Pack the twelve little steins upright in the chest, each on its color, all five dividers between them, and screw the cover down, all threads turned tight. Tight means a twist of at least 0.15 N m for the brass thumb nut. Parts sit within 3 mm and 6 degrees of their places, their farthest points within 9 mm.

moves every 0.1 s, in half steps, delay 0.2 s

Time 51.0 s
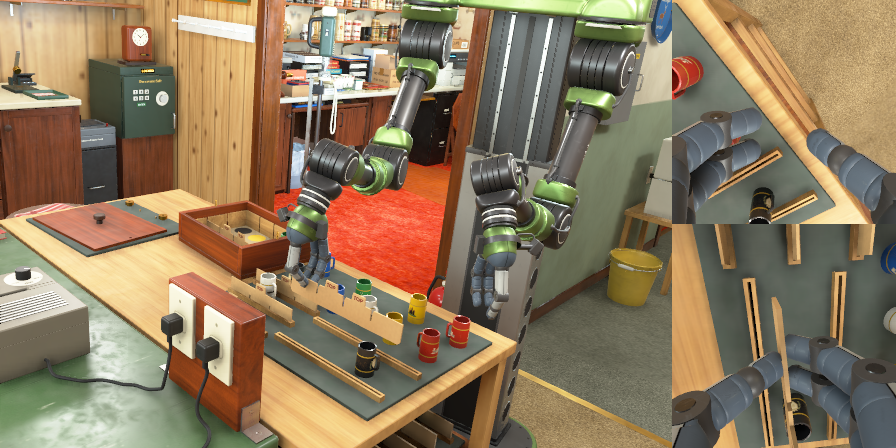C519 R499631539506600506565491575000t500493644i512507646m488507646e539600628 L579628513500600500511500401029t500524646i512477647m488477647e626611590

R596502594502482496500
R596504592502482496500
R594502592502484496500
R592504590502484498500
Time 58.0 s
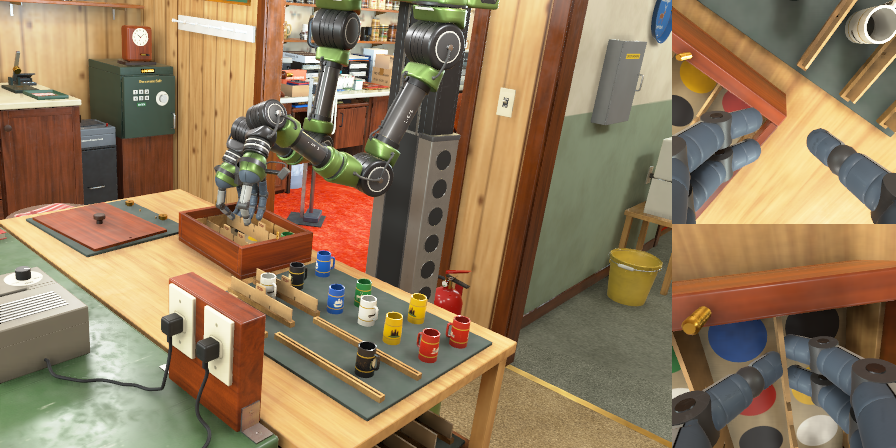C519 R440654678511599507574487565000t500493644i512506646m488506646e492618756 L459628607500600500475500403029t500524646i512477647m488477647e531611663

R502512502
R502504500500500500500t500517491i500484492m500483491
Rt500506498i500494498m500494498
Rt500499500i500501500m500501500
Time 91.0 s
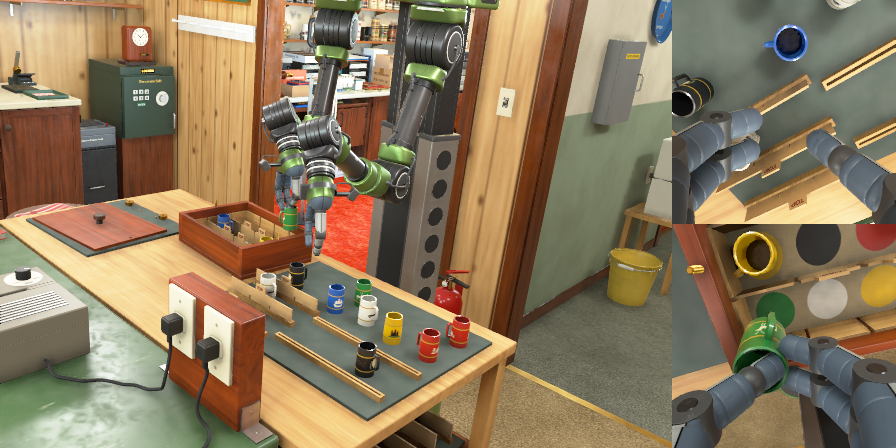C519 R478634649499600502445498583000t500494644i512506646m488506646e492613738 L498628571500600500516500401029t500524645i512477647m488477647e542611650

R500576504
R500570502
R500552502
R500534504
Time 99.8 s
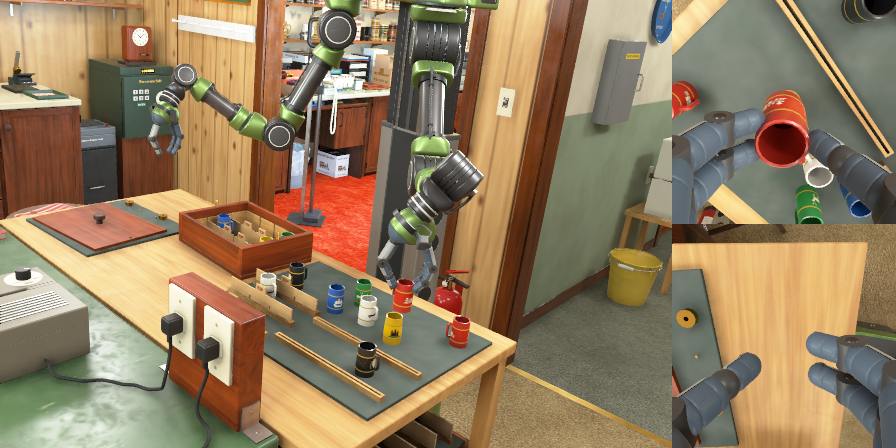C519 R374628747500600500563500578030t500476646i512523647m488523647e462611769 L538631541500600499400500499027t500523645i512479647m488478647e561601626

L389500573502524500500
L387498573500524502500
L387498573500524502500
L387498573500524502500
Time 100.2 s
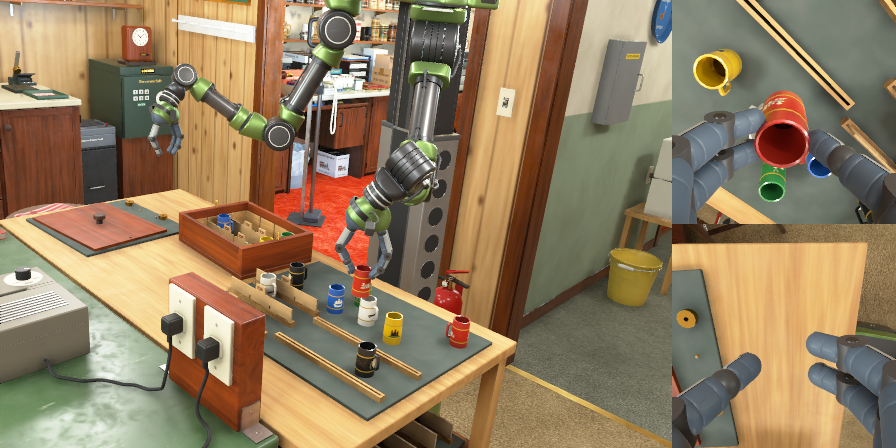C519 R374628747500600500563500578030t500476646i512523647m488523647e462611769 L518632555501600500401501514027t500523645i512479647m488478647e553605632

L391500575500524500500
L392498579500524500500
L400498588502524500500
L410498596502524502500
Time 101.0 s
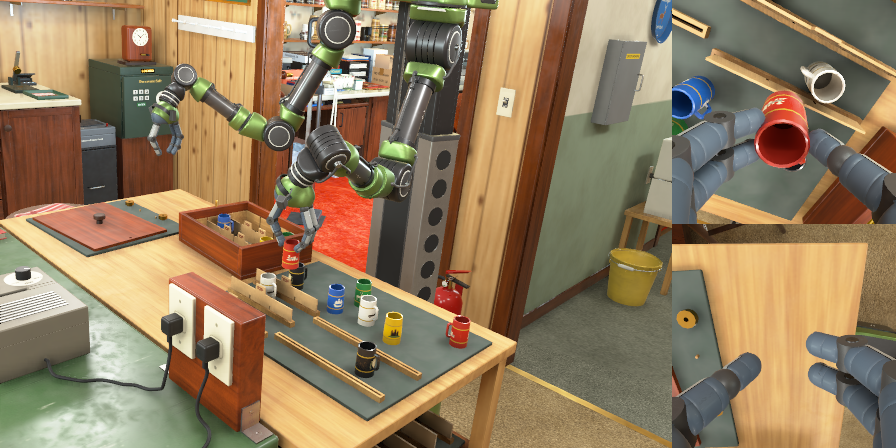C519 R374628748500600500563500578030t500476646i512523647m488523647e462611769 L481632585500600500409500543027t500523645i512479647m488478647e541609646

L441498620502520500500
L443500620502520502500
L443500620502520502500
L443500622500522500500
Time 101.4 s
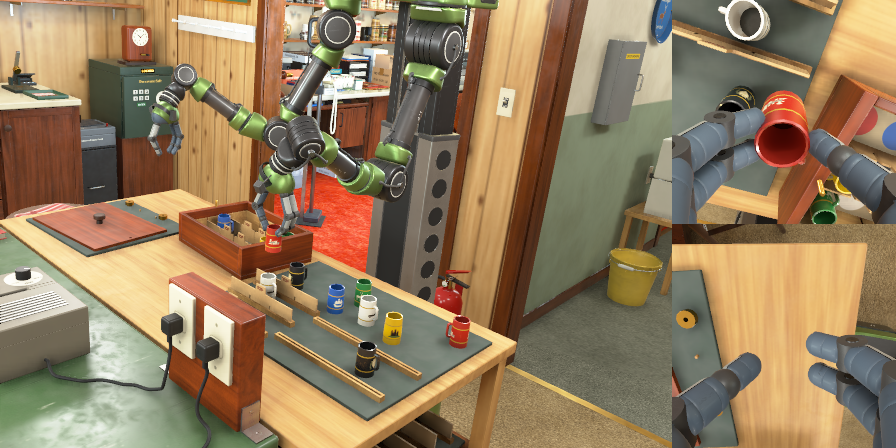C519 R374628748500600500563500578030t500476646i512523647m488523647e462611769 L470631607501600500416501554027t500523645i512479647m488478647e539612656

L443498620500522500500
L443498620502522500500
L443498620502520502500
L443498620502520502500
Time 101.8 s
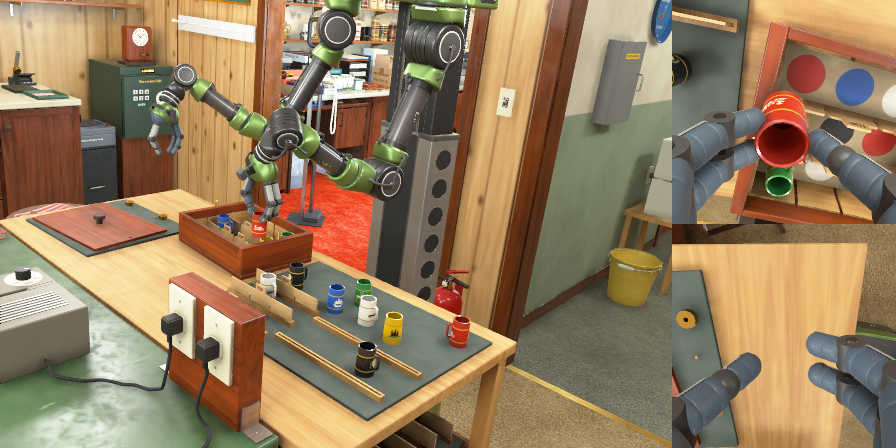C519 R374628748500600500563500578030t500476646i512523647m488523647e462611769 L460632629501600499424501565027t500523645i512479647m488478647e536613663

L443498618500520502500
L447500610500520500500
L460504586502516500500
L475508557502510500500
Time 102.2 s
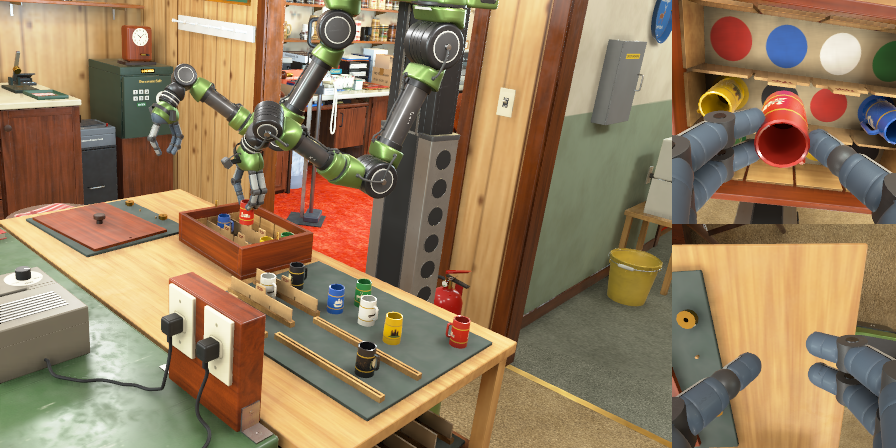C519 R374628748500600500563500578030t500476646i512523647m488523647e462611769 L449631650500600499433501574027t500523645i512479647m488478647e532613669

L489506528
hold
hold
hold
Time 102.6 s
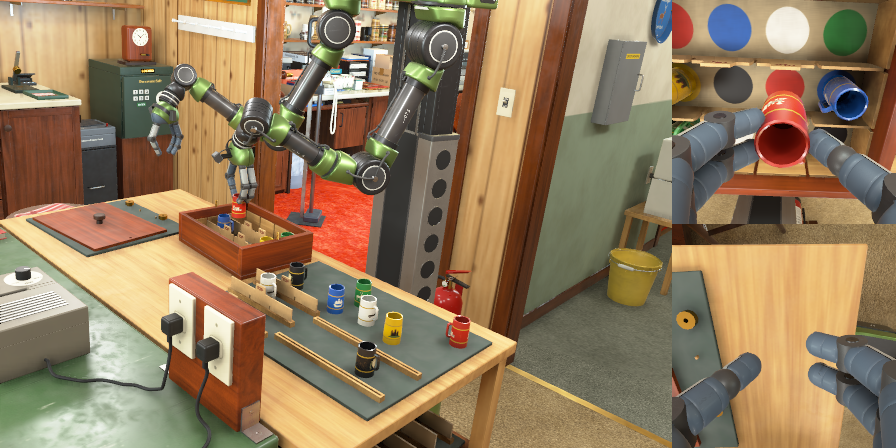C519 R374628748500600500563500578030t500476646i512523647m488523647e462611769 L444633660500600500437501578027t500523645i512479647m488478647e530613671

hold
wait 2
L504500498
L504500496
hold
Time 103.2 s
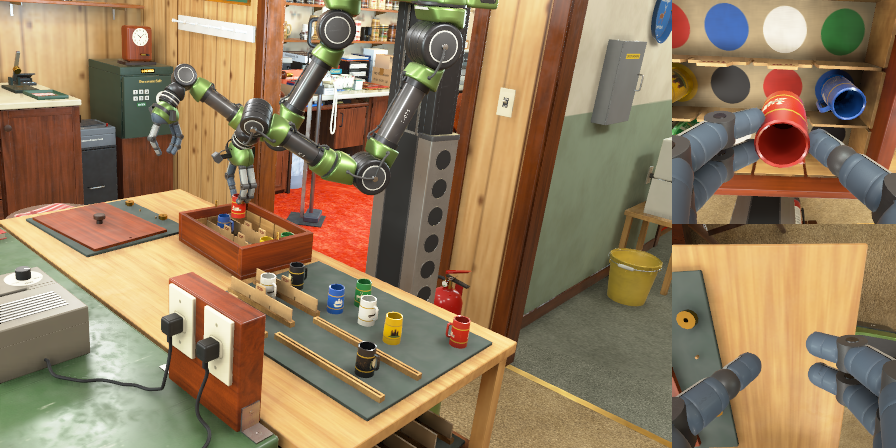C519 R374628748500600500563500578030t500476646i512523647m488523647e462611769 L444633660500600500437500578027t500523645i512479647m488478647e531613671

hold
hold
L502514500498500500500
L500532500498500498500
L500556500
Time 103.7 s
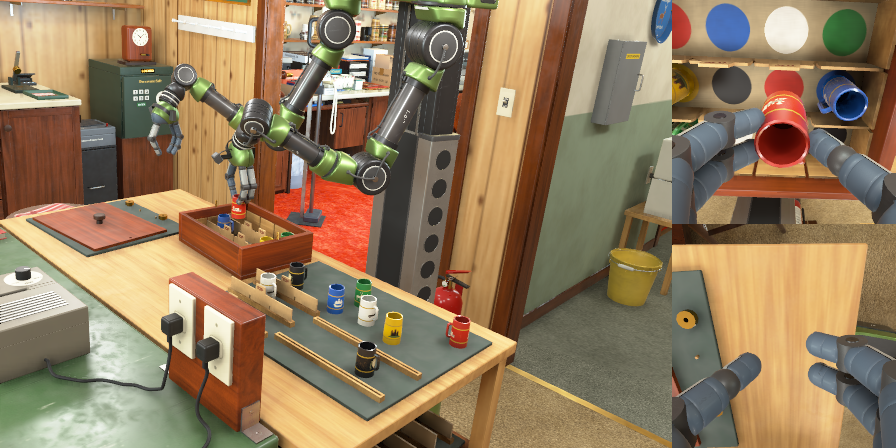C519 R374628748500600500563500578030t500476646i512523647m488523647e462611769 L445633660500600500437500578027t500523645i512479647m488478647e531613671

L502570500
L504574500
L504566500
L502548500
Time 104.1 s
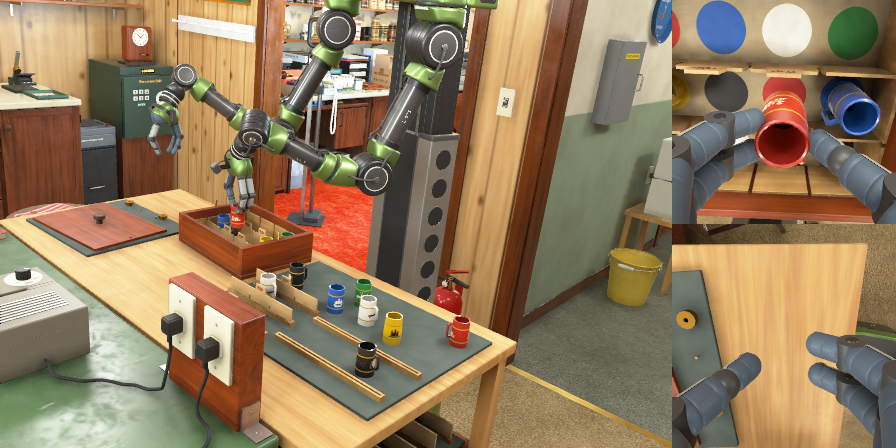C519 R374628748500600500563500578030t500476646i512523647m488523647e462611769 L444644660502600499437502578027t500523645i512479647m488478647e534614672

L502532500t500491497i500508497m500508497
L502516500t500497499i500503499m500503499
Lt500501500i500499500m500499500
Lt500502500i500498500m500498500
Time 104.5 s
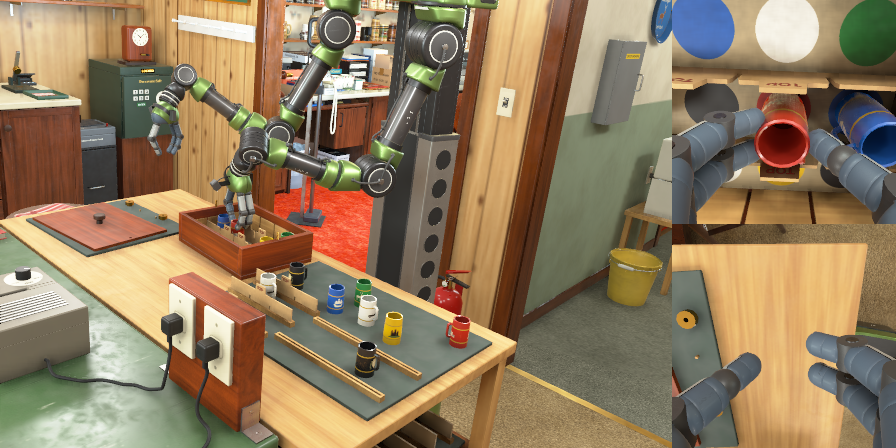C519 R374628748500600500563500578030t500476646i512523647m488523647e462611769 L444652660501600499437502578027t500523645i512479647m488478647e535615673

Lt500503500i500497500m500497500
Lt500504500i500496500m500496500
hold
Lt500501500i500496500m500497500
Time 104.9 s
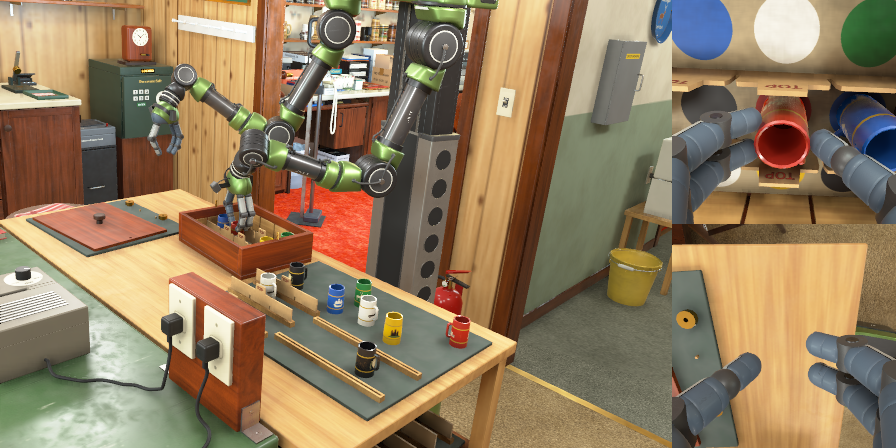C519 R374628748500600500563500578030t500476646i512523647m488523647e462611769 L444653660501600499437502578034t500527645i512476647m488475647e535615673

Lt500501500
hold
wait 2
L502484500
L504464498
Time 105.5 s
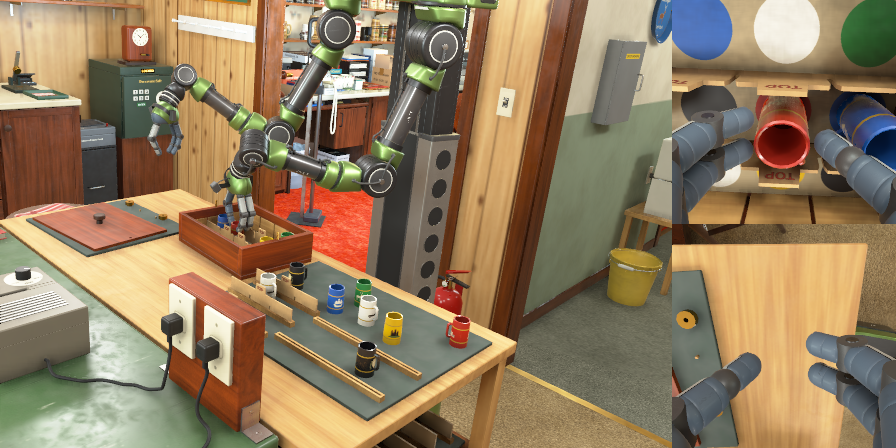C519 R374628748500600500563500578030t500476646i512523647m488523647e462611769 L444653660501600499437502578040t500529645i512472647m488472647e535615673

L508434492
L515416485t500503501i500497500m500497500
L523424473498492500500
L530448461500482500500
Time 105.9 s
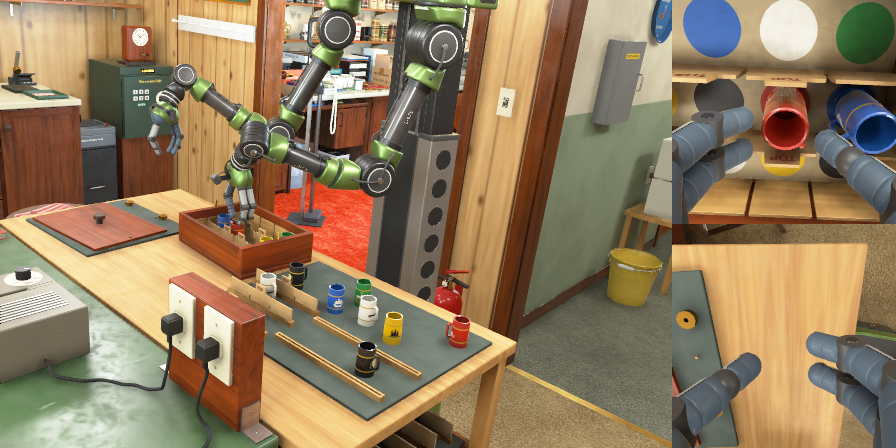C519 R374628748500600500563500578030t500476646i512523647m488523647e462611769 L445643659501600499437501578041t500530645i512471647m488472647e534614672

L540472448500470500500t500501500
L549488436500464500500
L557496424500460500500
L562498419500458500500
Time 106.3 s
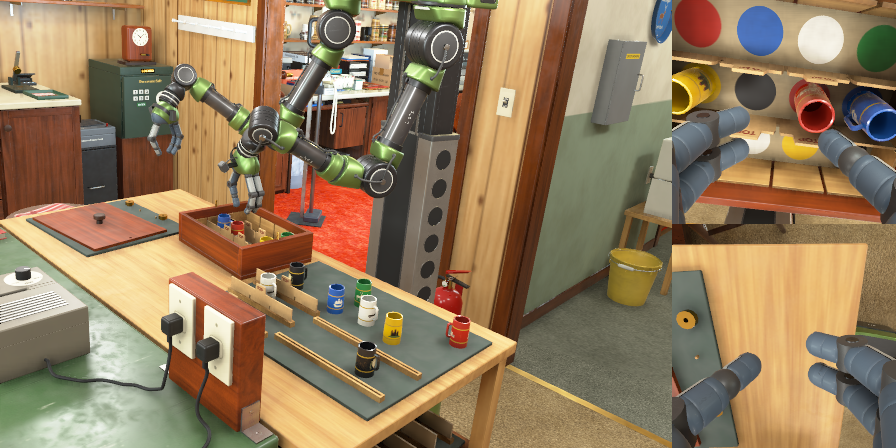C519 R374628748500600500563500578030t500476646i512523647m488523647e462611769 L451636650501600499426501567045t500532646i512469647m488469647e537615670

L566500415500458500500
L566500415500458500500
L566500415500458500500
L564498415498456500500
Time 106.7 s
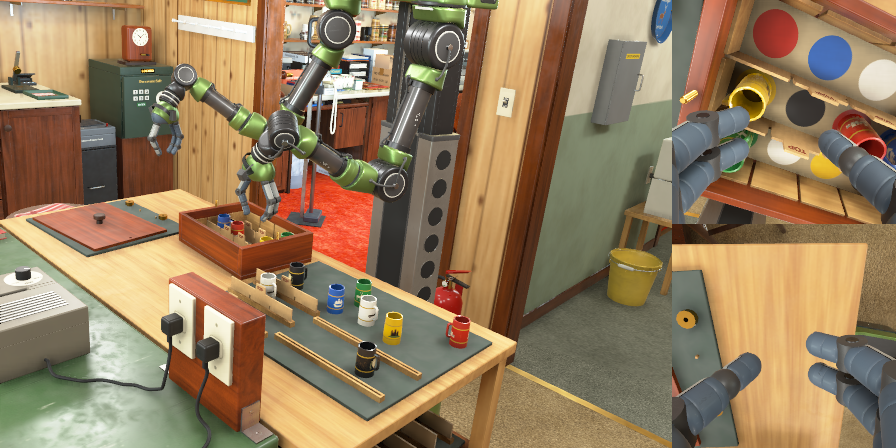C519 R374628748500600500563500578030t500476646i512523647m488523647e462611769 L462636635501600500411501546045t500532646i512469647m488469647e544617669

L564498415498456500500
L566500415498458500500
L566500415498458502500
L564498417500458502500
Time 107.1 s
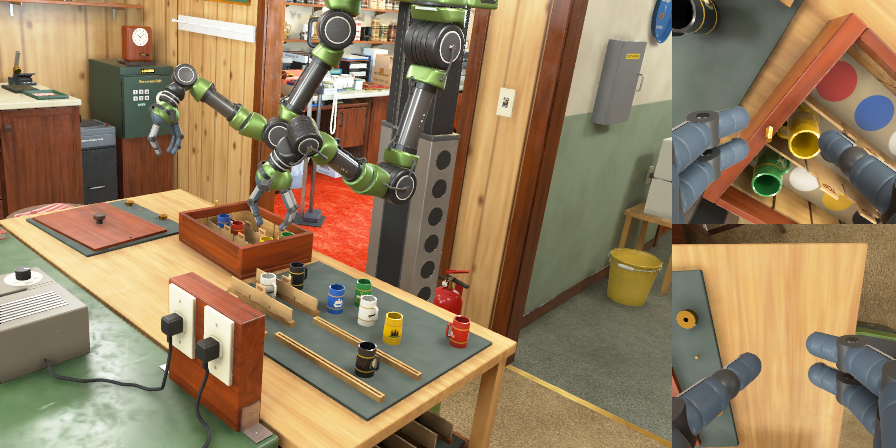C519 R374628748500600500563500578030t500476646i512523647m488523647e462611769 L473636620501600500402501520045t500532646i512469647m488469647e549617667

L559500425500458500500
L551502432500462500500
L542512444498470500500
L534524455498478500500
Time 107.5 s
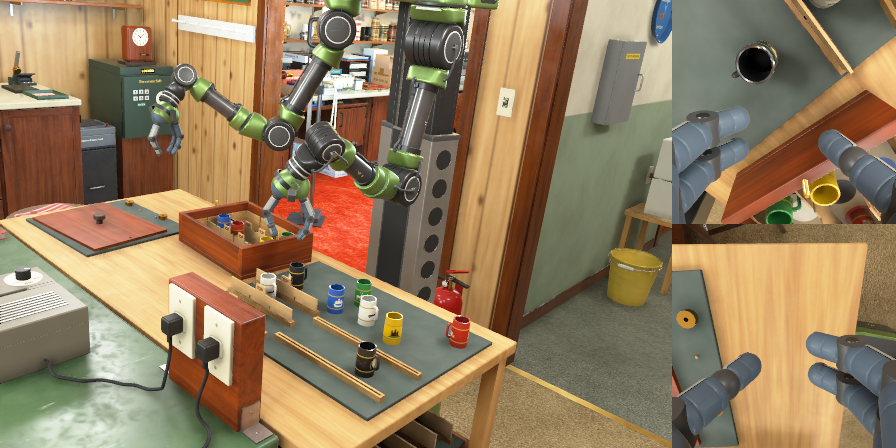C519 R374628748500600500563500578030t500476646i512523647m488523647e462611769 L483636605500600501400500495045t500532646i512469647m488469647e551618666

L523534471
L515536485
L508526494
hold
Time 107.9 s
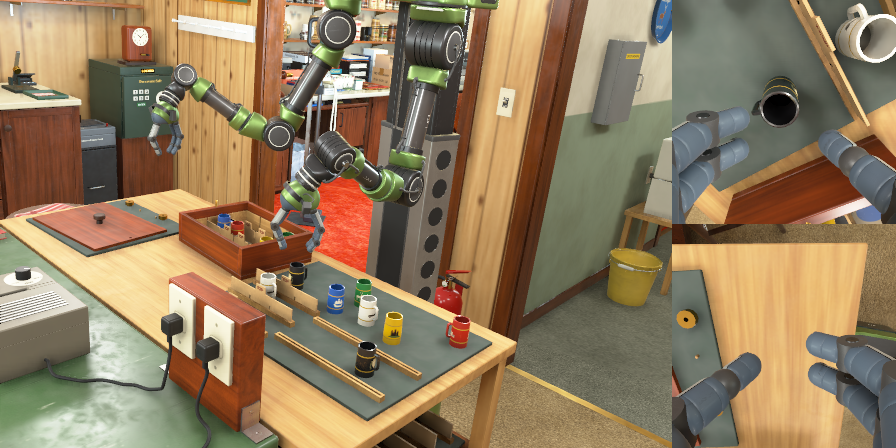C519 R374628748500600500563500578030t500476646i512523647m488523647e462611769 L488642599500600500401500485045t500532646i512469647m488469647e553618666

hold
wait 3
L500498502
hold
hold
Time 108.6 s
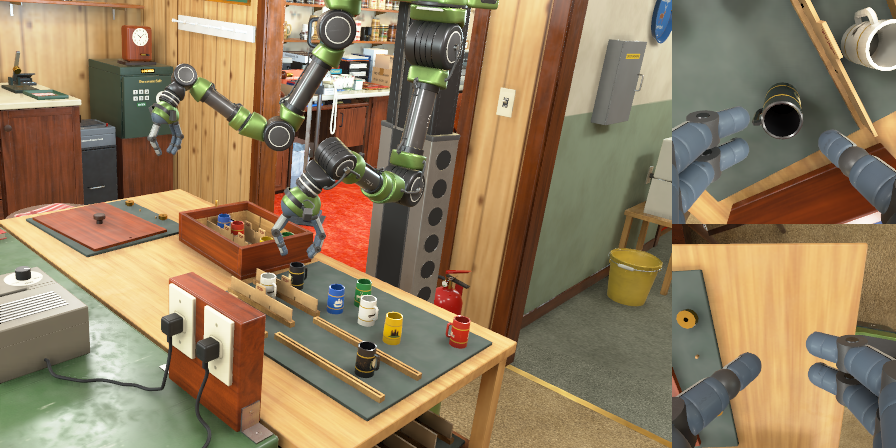C519 R374628748500600500563500578030t500476646i512523647m488523647e462611769 L488643599500600500401500485045t500532646i512469647m488469647e554618666

hold
L502500502500508500500
L502500502500520500500
L502498502500540500500
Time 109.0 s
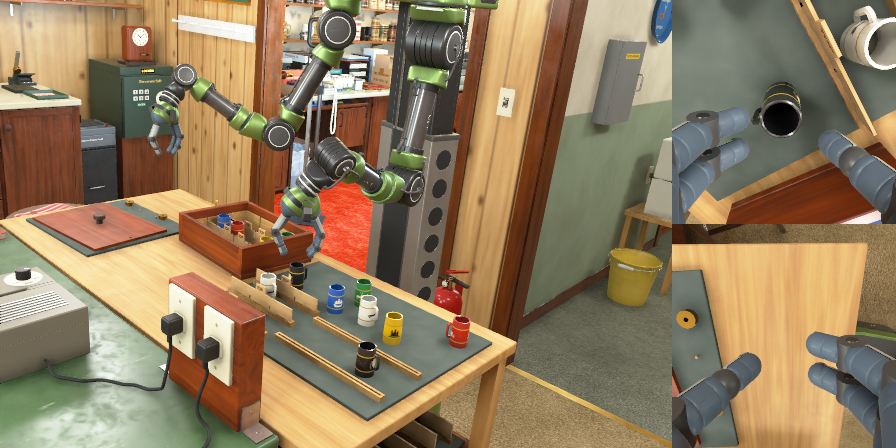C519 R374628748500600500563500578030t500476646i512523647m488523647e462611769 L488643599500600500401500486045t500532646i512469647m488469647e554618666

L502498502500556500500
L504498502500568500500
L504500502502570500500
L502498502500556500500
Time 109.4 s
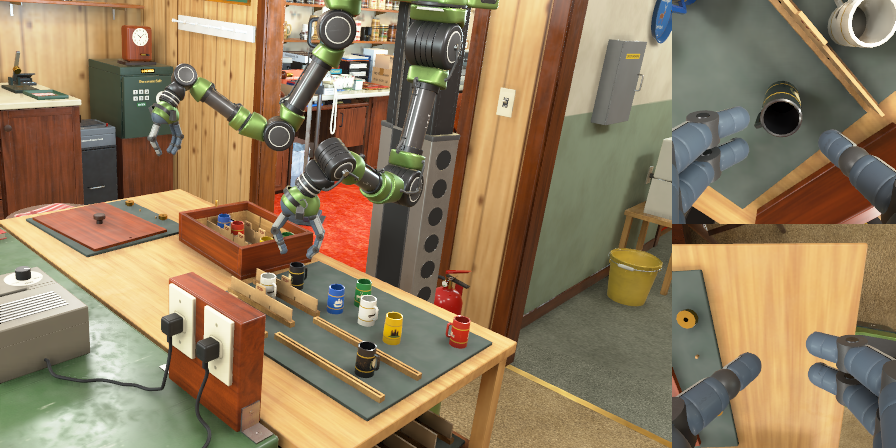C519 R374628748500600500563500578030t500476646i512523647m488523647e462611769 L488643599500600500401500517045t500532646i512469647m488469647e552617663

L502498502500538500500
L502498502500520500500
hold
hold
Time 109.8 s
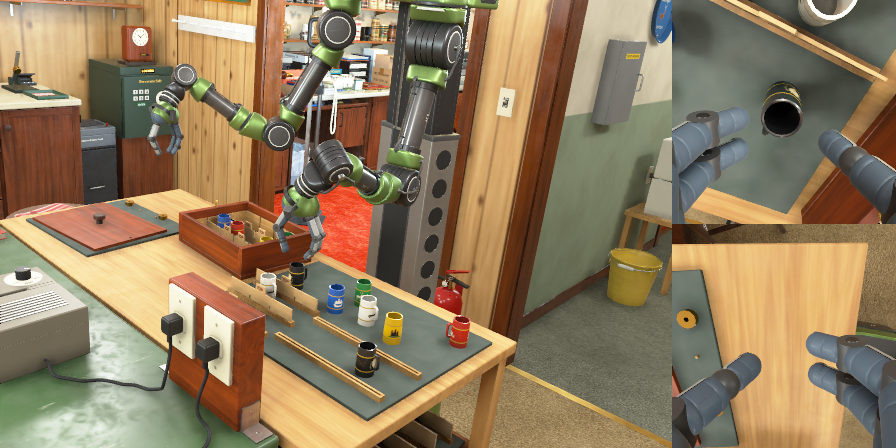C519 R374628748500600500563500578030t500476646i512523647m488523647e462611769 L488643599500600499410500544045t500532646i512469647m488469647e550616659

hold
L502510500
L502522500
L502534500
L502540502
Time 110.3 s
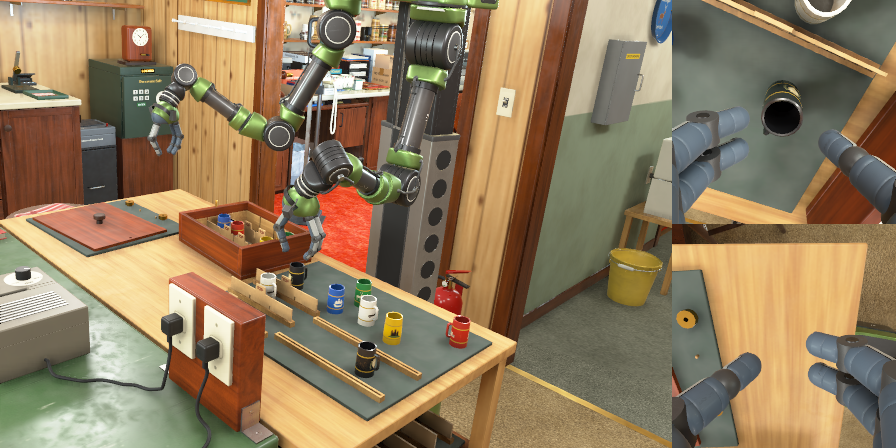C519 R374628748500600500563500578030t500476646i512523647m488523647e462611769 L488644599500600500410500544045t500532646i512469647m488469647e550616660

L502538502
L502532502t500495500i500505500m500505500
L502520500
L502512500t500494500i500506500m500505500
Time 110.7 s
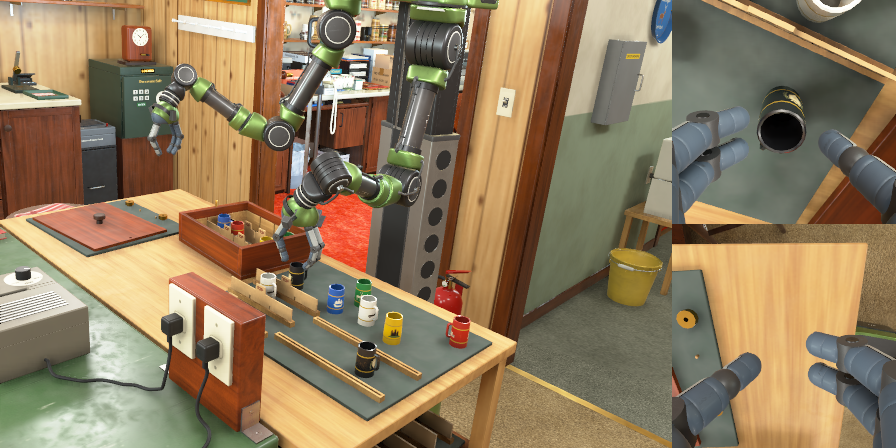C519 R374628748500600500563500578030t500476646i512523647m488523647e462611769 L488651600500600500410500544045t500532646i512469647m488469647e551617661

Lt500494500i500506500m500505500
Lt500494500i500506500m500505500
Lt500494500i500506500m500505500
Lt500500499i500501500m500505500
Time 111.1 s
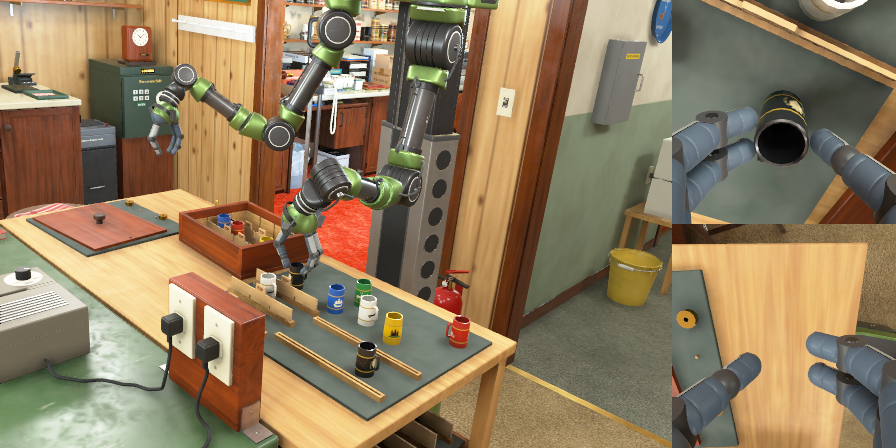C519 R374628748500600500563500578030t500476646i512523647m488523647e462611769 L488653599500600500410500544031t500524646i512476647m488476647e551617661

Lt500496499i500504499m500502499
L502496500t500491497i500507498m500505498
L502482500t500488496i500508497m500506497
L502462500
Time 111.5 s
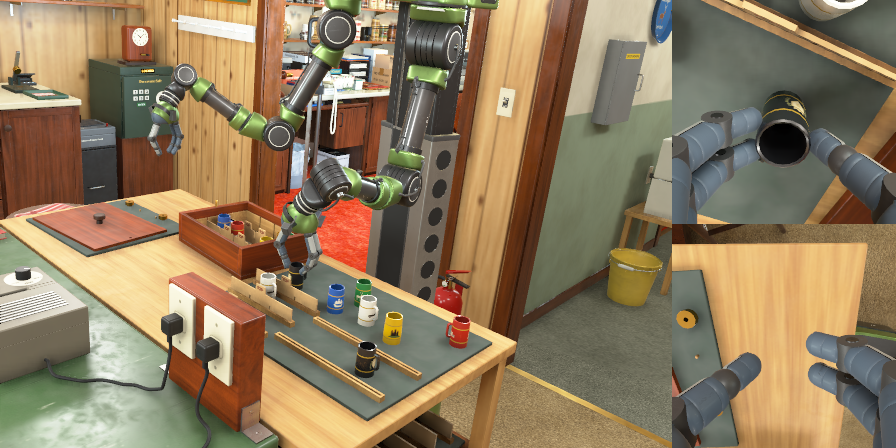C519 R374628748500600500563500578030t500476646i512523647m488523647e462611769 L488653599500600500410500544028t500523646i512477647m488478647e551617661

L502428502t500490497i500509497m500507498
L500400502
L493384512500502500500
L485388525502504500500i500510497m500508498
